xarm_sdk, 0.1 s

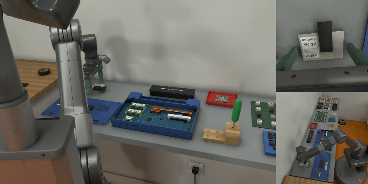R 712 61 849, 0 0 -100, -94 33 0, 110. Base. Camera -486 -192 1438, 88 3 -47, 0 -100 -5
arm.set_servo_cartesian([712.5, 61.3, 849.3, -179.8, -0.2, -109.4])
arm.set_gripper_position(850)
base.move(0.0, 0.0, 0.0)

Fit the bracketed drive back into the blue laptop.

arm.set_servo_cartesian([712.4, 61.4, 839.5, -179.8, -0.1, -109.4])
base.move(0.0, -0.1, 0.0)
